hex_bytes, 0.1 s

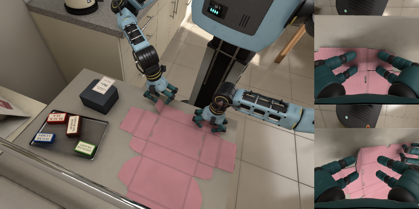R 61 606 454, 34 93 -14, 86 -36 -35, 40, tips 19 -29 113, 19 28 112, -19 28 112, -19 -25 109. L 254 667 367, 0 100 0, 93 0 -37, 39, tips 19 28 112, 19 -27 112, -19 -27 112, -19 28 112. Base. Camera 666, 4 81 58, 100 -5 0

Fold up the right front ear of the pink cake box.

802764823800800800A408008008008008008008008008008008008008008008008008008009DD800800800800800800800800800800800800800800800
